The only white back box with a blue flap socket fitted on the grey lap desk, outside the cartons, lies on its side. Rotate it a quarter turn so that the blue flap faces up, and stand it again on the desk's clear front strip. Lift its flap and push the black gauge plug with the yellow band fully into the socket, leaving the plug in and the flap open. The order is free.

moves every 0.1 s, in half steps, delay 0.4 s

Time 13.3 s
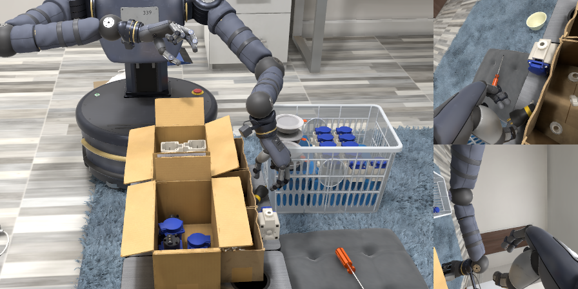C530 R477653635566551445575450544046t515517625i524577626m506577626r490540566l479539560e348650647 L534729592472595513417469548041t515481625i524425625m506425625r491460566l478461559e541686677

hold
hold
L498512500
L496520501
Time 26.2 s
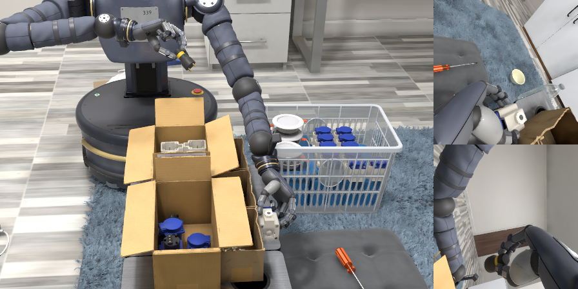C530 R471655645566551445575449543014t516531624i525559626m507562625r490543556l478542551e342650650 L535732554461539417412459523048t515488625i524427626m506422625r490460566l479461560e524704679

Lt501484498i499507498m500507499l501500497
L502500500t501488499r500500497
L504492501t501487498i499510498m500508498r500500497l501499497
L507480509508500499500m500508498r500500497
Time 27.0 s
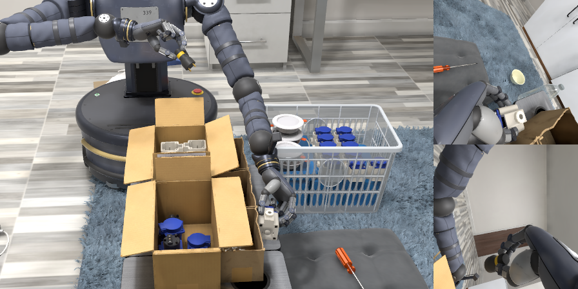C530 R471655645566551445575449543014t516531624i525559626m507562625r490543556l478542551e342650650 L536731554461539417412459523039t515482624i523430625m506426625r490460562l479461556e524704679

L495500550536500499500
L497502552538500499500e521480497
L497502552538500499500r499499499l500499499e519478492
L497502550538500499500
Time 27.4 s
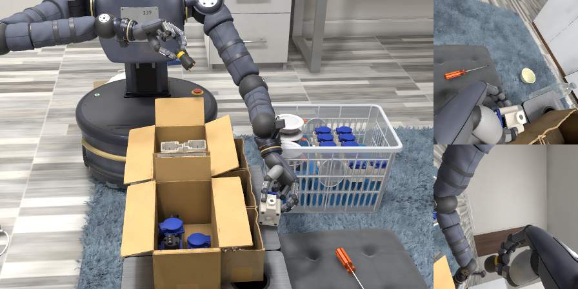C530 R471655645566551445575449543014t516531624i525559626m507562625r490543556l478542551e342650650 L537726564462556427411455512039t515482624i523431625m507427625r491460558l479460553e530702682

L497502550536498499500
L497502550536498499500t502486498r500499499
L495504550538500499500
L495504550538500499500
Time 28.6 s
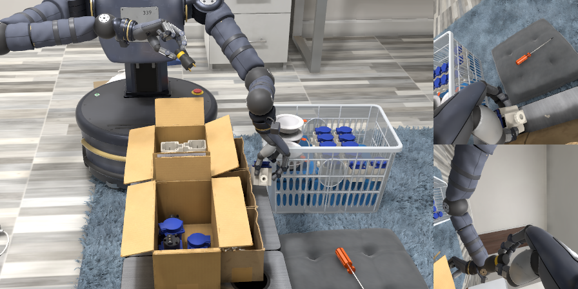C530 R471655645566551445575449543014t516531624i525559626m507562625r490543556l478542551e342650650 L535728601465593493411464473038t516482624i523431625m507427625r490458556l478459551e537691676

L497514550536498501500e511438481
L494520544534498500500e498456482
L492524527522500501500e494478485
L494522513512500502500e495492493
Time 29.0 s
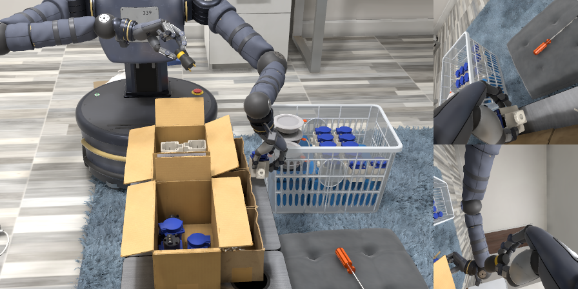C530 R471655645566551445575449543014t516531624i525559626m507562625r490543556l478542551e342650650 L534728612466593516410473465038t516482624i523431625m507427625r490458556l478459551e544674673

L496516503e498496498
L498508500
hold
hold
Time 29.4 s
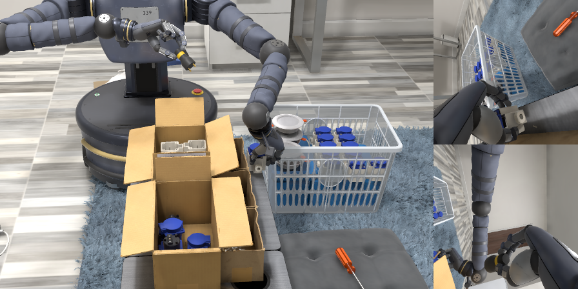C530 R471655645566551445575449543014t516531624i525559626m507562625r490543556l478542551e342650650 L533732621465587534411480459038t516482624i523431625m507427625r490458556l478459551e543669671

L497510496501502496500
L495518495501506492500e491494491
L494520497e495490493
L498514498e499492494
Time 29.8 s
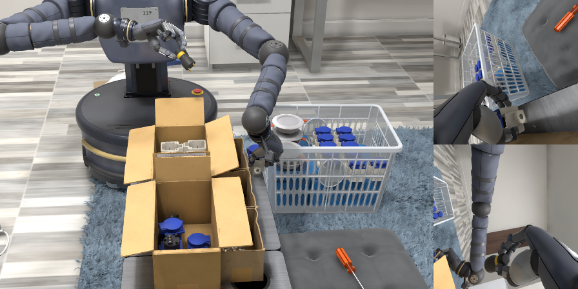C530 R471655645566551445575449543014t516531624i525559626m507562625r490543556l478542551e342650650 L532733622465587535411481459038t516482624i523431625m507427625r490458556l478459551e543669670

L500508498e502492498
L500506498500500498500
hold
hold
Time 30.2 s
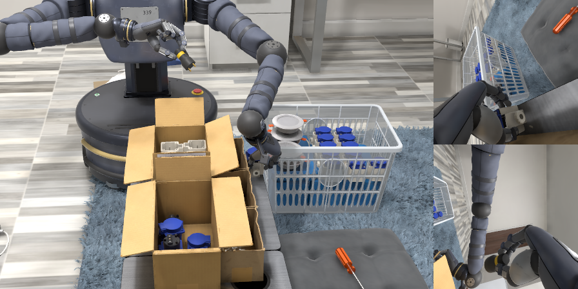C530 R471655645566551445575449543014t516531624i525559626m507562625r490543556l478542551e342650650 L531736621469588537409484461038t516482624i523431625m507427625r490458556l478459551e541669669

Lt500493499i500504499m499503499
Lt501500500i500500501m500501500
Lt500502500i500498500m500499500
L502504500t500503500i500497500m500497500e508488503
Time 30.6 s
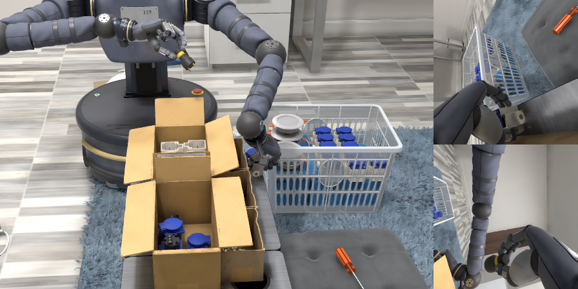C530 R471655645566551445575449543014t516531624i525559626m507562625r490543556l478542551e342650650 L531736621470588537409485461038t515482624i523431625m507427625r490458556l478459551e541669668

Lt500503500i500496500m500496500
Lt500507500i500489500m500492500r500501502l500501501
Lt500507500i500489500m500492500r500503503l501503503
Lt500504500i500492500r500501506l500502505
Li500496500r500501504l500501503
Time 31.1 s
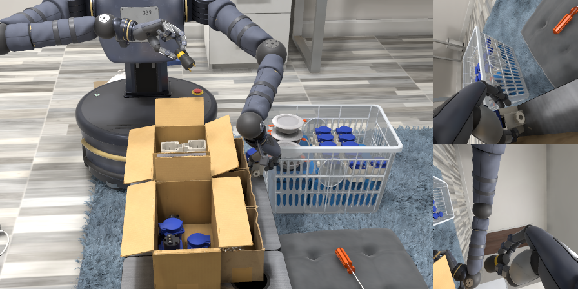C530 R471655645566551445575449543014t516531624i525559626m507562625r490543556l478542551e342650650 L532736621470588536409485461045t515486624i524428625m506424625r490458556l478459551e541668668

Lt500499500r500500503l500500502
L501500496r500500502l501500502
L505496495r500500502
L511484491500500502500r500500502l501500502e506470497
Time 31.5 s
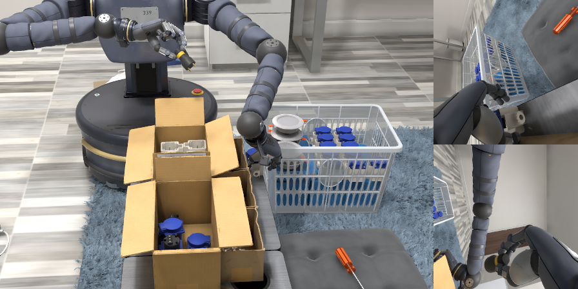C530 R471655645566551445575449543014t516531624i525559626m507562625r490543556l478542551e342650650 L532736621470588537409485461060t515492624i524417625m506416625r490460562l478461555e541668668

L522468485498502502500r500500502l500500502e510456497
L528464486491506505500r500500502e523458507
L532476490481512510500l500500501
L533486496474518513500
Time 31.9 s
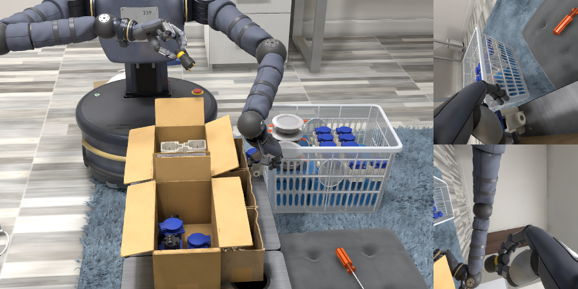C530 R471655645566551445575449543014t516531624i525559626m507562625r490543556l478542551e342650650 L533734621469588537409484461060t515491624i524416625m506416625r490460564l479461558e541666668

L531492498472520512500
L529494498472520512500
L526494499472520514500
L526496499472520514500
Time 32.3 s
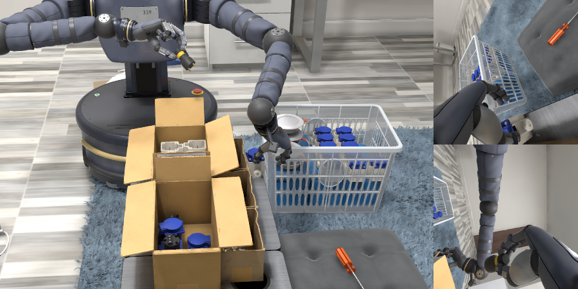C530 R471655645566551445575449543014t516531624i525559626m507562625r490543556l478542551e342650650 L539728618467590529408476470060t515491624i524416625m506416625r490460566l479461559e546660671

L524498501472520512500
L522498503472518512500
L520500505472518512500
L515502506472520514500
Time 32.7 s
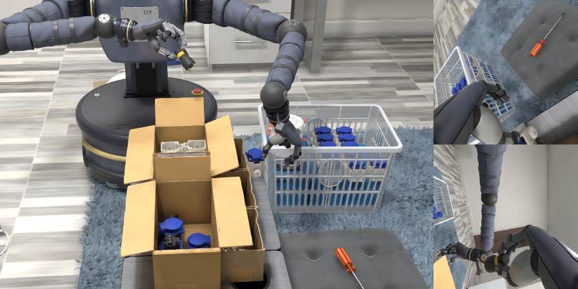C530 R471655645566551445575449543014t516531624i525559626m507562625r490543556l478542551e342650650 L545726618461591514408461494060t515491624i524416625m506416625r490460566l479461559e560657686

L513504510474520515500
L511504511472518512500
L507508511472518512500
L505508511472520514500
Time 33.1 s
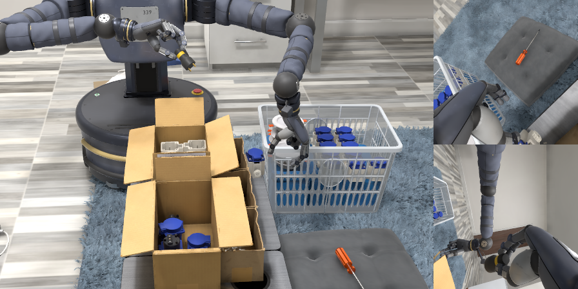C530 R471655645566551445575449543014t516531624i525559626m507562625r490543556l478542551e342650650 L549725618453588501413453517060t515491624i524416625m506416625r490460566l479461559e567657700

L504510513472520514500
L504510515472520514500
L502510512472520514500
L502510512472518514500
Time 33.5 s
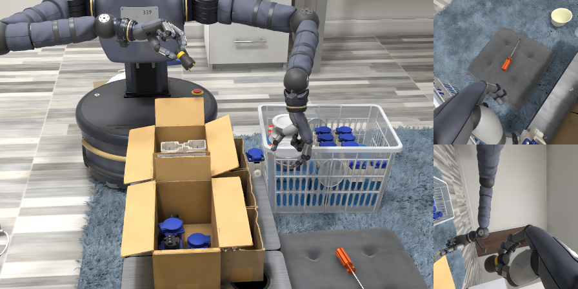C530 R471655645566551445575449543014t516531624i525559626m507562625r490543556l478542551e342650650 L550726620445583492421451537060t515491624i524416625m506416625r490460566l479461559e571657709

L504510513474518513500
L504510513474520513500
Rt504534485i496482493m498482491 L504510513472520514500
L503510510472520514500
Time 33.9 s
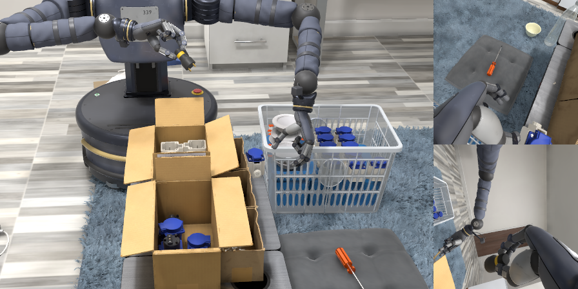C530 R471655645566551445575449543014t516531624i525559626m507562625r490543556l478542551e342650650 L550727623434574484434454559060t515491624i524416625m506416625r490460566l479461559e573656720

L503512510472520512500
L499512508474518511500
L497508504481512510500
L496506501487508506500e499510506
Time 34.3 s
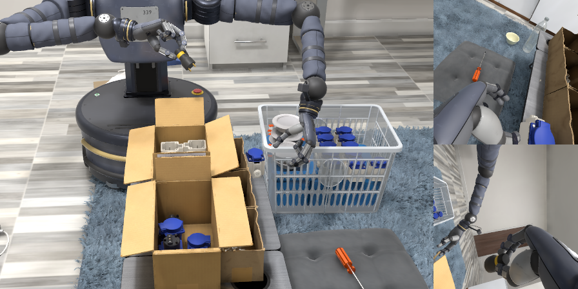C530 R471655645566551445575449543014t516531624i526559626m506561625r490543556l478542551e342650650 L551728626423561480450463578060t515491624i524416625m506416625r490460566l479461559e574656726

L494508501489508505500e499518510
L494510501489510507500e496528512
L494510501485510508500e494538515
L491514505481514510500e490552517
